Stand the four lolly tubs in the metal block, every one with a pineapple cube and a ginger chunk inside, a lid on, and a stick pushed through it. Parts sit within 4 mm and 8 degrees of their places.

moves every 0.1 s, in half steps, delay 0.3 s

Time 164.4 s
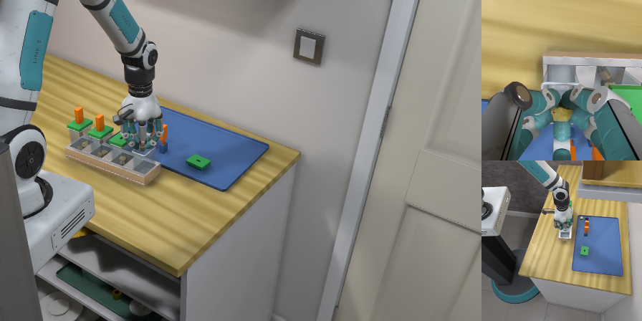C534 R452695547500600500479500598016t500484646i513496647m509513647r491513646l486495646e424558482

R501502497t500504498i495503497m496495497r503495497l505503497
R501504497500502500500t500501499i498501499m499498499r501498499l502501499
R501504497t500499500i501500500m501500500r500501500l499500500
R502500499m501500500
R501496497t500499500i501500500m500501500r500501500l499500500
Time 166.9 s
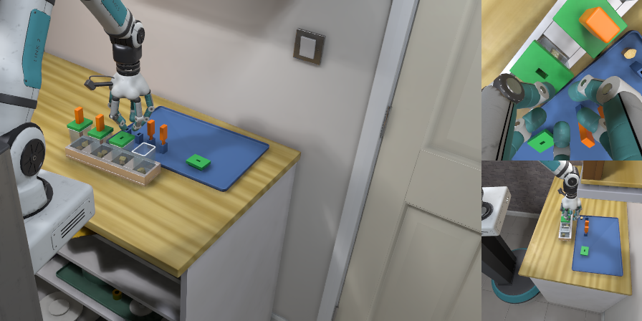C534 R441689564501600500563500577033t500475647i523493647m514520646r485520647l477492646e420561488

R486492522500536500500
R486492522500536500500
R486494522500538500500
R486494522502538499500
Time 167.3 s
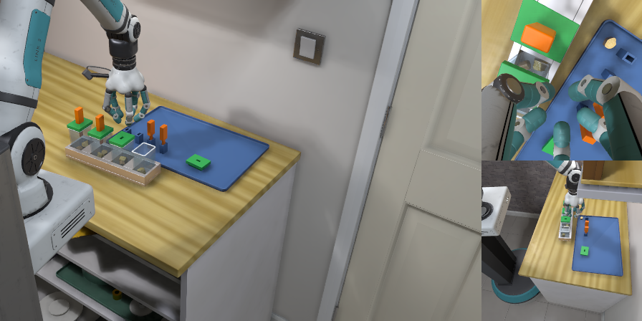C534 R438687569500600500582500557033t500475647i523493647m514520646r485520647l477492646e419562491

R487494519503538501500
R489496518501538502500
R490498516500538500500
R490498516500536500500
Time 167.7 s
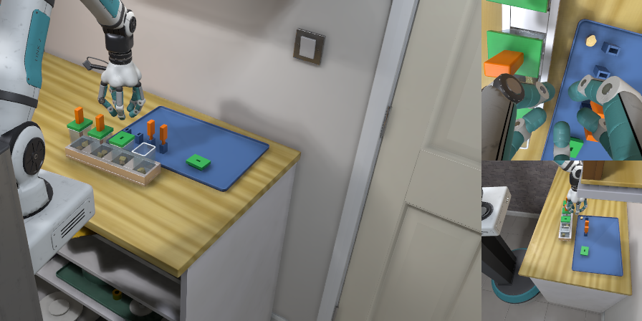C534 R434686575501600500595500532033t500475647i523493647m514520646r485520647l477492646e418564494

R491498513500536500500
R492500510500538500500
R493502510502538499500
R493502510502538499500
